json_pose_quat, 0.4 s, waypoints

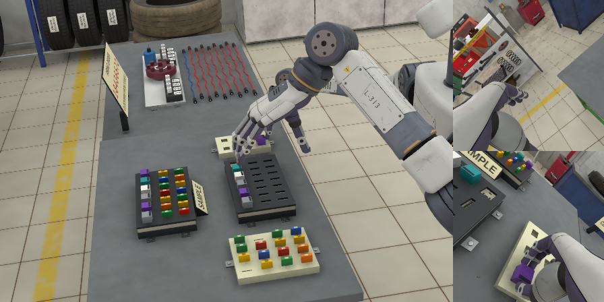R 483 -620 899, 0 0 -100, 99 11 0, 26, tips 15 25 125, 23 66 125, 6 66 126, -10 40 66, -21 39 60. L 501 304 1366, 0 0 -100, -100 0 0, 96, tips 15 12 123, 21 -106 124, 4 -106 125, -13 -107 122, -28 -104 102. Base. Camera 563 1287 1922, 2 -87 -49, -100 2 -8
{"right": {"position": [0.483, -0.620, 0.899], "rotation": [0.000, -0.667, -0.745, 0.000], "gripper": 0.026, "thumb": [0.015, 0.025, 0.125], "index": [0.023, 0.066, 0.125], "middle": [0.006, 0.066, 0.126], "ring": [-0.010, 0.040, 0.066], "little": [-0.021, 0.039, 0.060]}, "left": {"position": [0.501, 0.304, 1.366], "rotation": [0.000, 0.707, -0.707, 0.000], "gripper": 0.096, "thumb": [0.015, 0.012, 0.123], "index": [0.021, -0.106, 0.124], "middle": [0.004, -0.106, 0.125], "ring": [-0.013, -0.107, 0.122], "little": [-0.028, -0.104, 0.102]}, "base": [0.000, 0.000, 0.000]}

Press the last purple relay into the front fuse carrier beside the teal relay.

{"right": {"position": [0.482, -0.620, 0.899], "gripper": 0.008, "thumb": [0.016, 0.046, 0.119], "index": [0.023, 0.058, 0.123], "middle": [0.006, 0.056, 0.122], "ring": [-0.010, 0.040, 0.063], "little": [-0.021, 0.039, 0.058]}, "left": {"position": [0.501, 0.303, 1.366]}, "base": [0.000, 0.001, 0.000]}
